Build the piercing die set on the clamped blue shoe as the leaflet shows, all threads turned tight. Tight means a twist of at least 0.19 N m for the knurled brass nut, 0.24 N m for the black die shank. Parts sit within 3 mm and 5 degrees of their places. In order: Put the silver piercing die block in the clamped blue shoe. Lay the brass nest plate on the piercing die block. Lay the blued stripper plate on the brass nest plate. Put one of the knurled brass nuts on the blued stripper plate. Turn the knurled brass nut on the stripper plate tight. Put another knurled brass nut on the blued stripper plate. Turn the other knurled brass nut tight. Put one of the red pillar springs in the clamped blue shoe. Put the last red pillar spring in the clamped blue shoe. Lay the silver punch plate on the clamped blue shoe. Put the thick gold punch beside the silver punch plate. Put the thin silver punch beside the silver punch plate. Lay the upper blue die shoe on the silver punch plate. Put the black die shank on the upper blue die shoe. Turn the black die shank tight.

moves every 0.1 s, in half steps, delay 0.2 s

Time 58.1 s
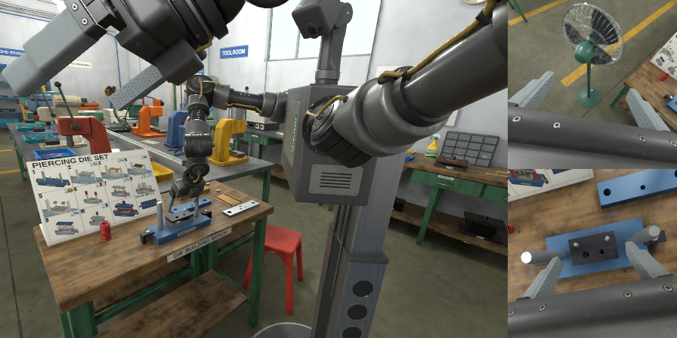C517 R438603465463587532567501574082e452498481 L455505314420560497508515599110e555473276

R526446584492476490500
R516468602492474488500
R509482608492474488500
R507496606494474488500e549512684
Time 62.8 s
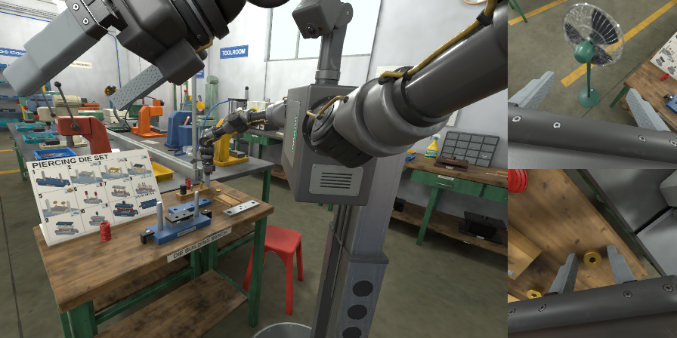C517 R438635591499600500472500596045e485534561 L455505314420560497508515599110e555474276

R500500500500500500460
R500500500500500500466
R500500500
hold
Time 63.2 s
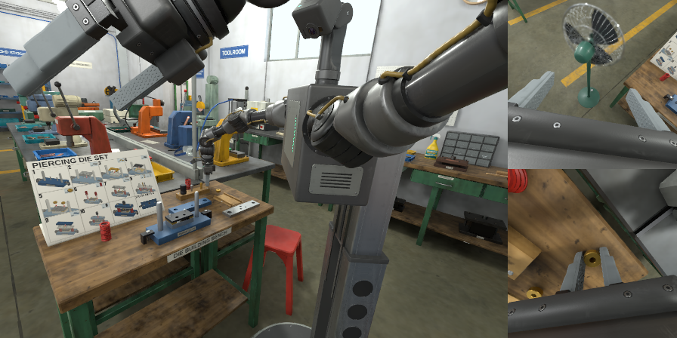C517 R438635592499600500472500596024e485534561 L455505315420560497508515599110e555474276

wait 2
R500490500
R500480500
R500466496500498500500
R500454488500494500500
R500438464500484498500
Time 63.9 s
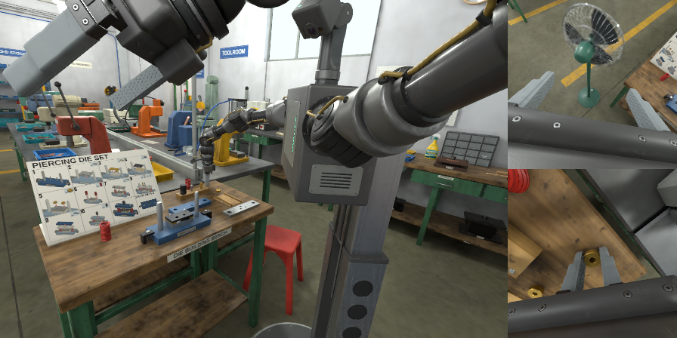C517 R438633592499600500471500596024e486531563 L455505315420560497508515599110e555474276

R498426438500474500500
R496422416500464500500
R498424402498458500500
R499432394498456498500
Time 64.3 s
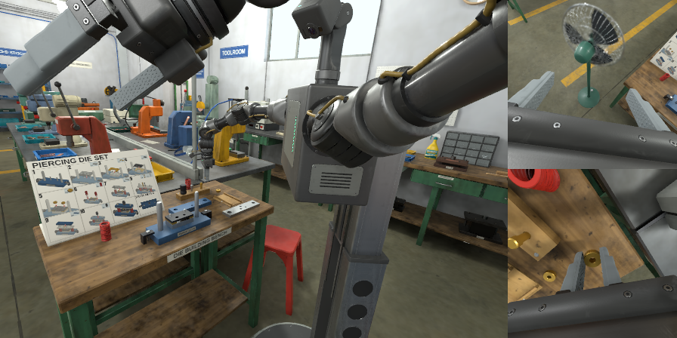C517 R438621583499600501460499592024e491519569 L455505315420560497508515599110e555474276

R497438390500454498500
R497442388500452498500
R497446386498452498500e482462486
R497452386498452498500e472464478
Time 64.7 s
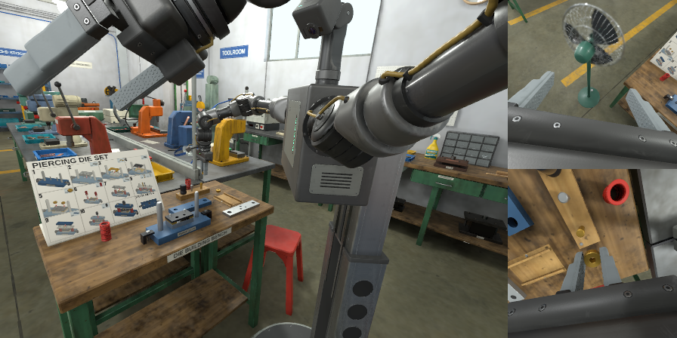C517 R438609566499600500437499578024e493513570 L455505315420560497508515599110e555474276

R497454382498450500500e466464472
R497458382500450500500
R497462382500450500500
R497466382500450498500
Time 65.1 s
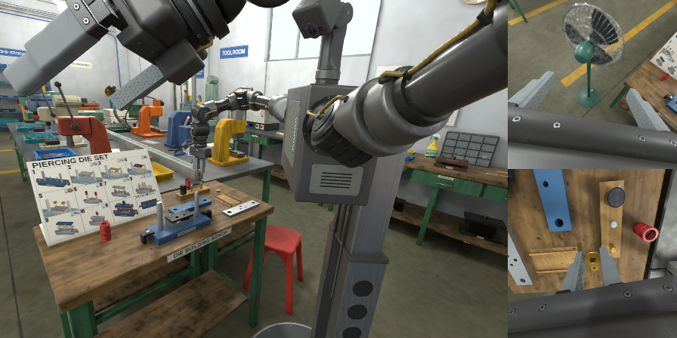C517 R437598541499600500413499550024e487504565 L455505314420560497508515599110e555473276

R497470380498448498500
R497476380498448500500
R497484380498448500500
R497496380500448500500e440484426
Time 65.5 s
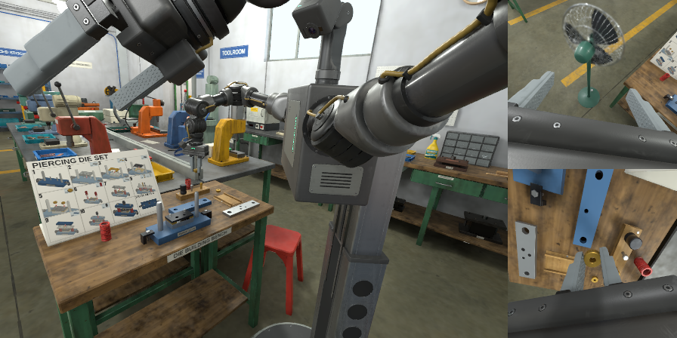C517 R437592518500600500402500517024e477500555 L455505315420560497508515599110e555473276

R497506378500448500500e438488416
R497522382500450500500
R497540386500452500500
R496564406498460500500
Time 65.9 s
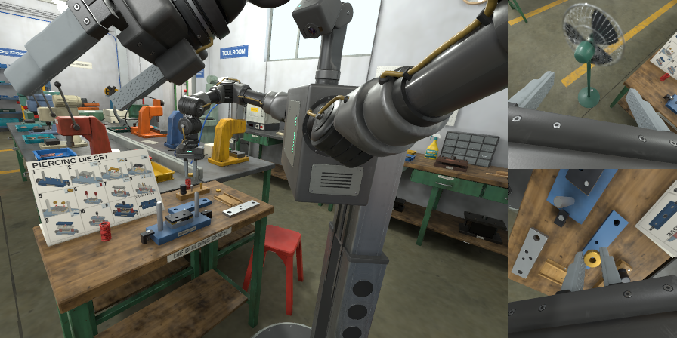C517 R436591494500600500402499482024e465498539 L455505315420560497508515599110e555473276

R498580426498468500500
R500584456498480500500
R500574476
R498552494500498502500
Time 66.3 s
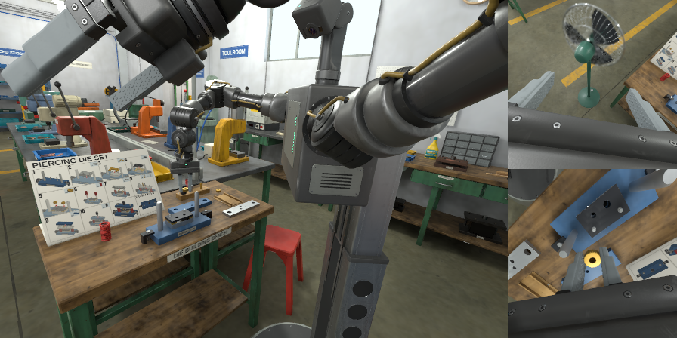C517 R436602478500600500409500460024e458505528 L455505314420560497508515599110e555473276

R500534498
R502514500500498500500
hold
R500500500500500500500
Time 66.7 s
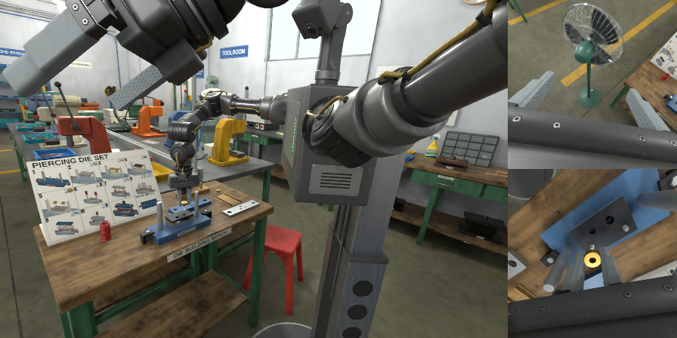C517 R436614475500600500410500455024e456513523 L455505315420560497508515599110e555474276

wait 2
R500500500
R500504500
R500508500
R500510500
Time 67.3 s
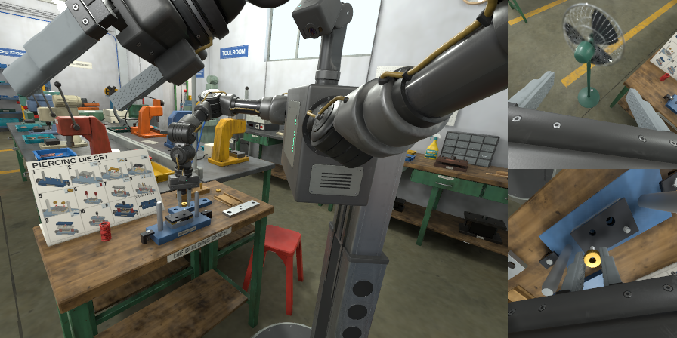C517 R436614475500600500411500455024e456514523 L455505314420560497508515599110e555474276

R500508500
R500508500
R500506500
R502506500
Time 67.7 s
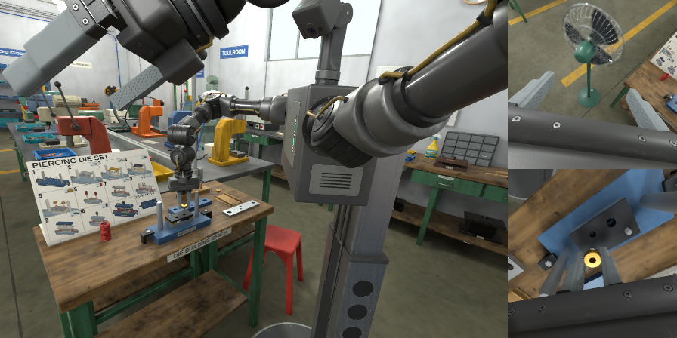C517 R436616475500600500411500455024e456515523 L455505314420560497508515599110e555474276

R502506500
R502508500
R500508500
R500508500
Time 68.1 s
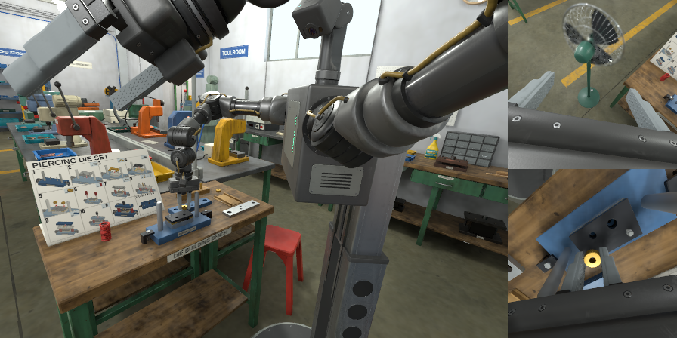C517 R436618474500600500411500455024e456516523 L455505314420560497508515599110e555474276

R500506500
R500506500
hold
R500500500
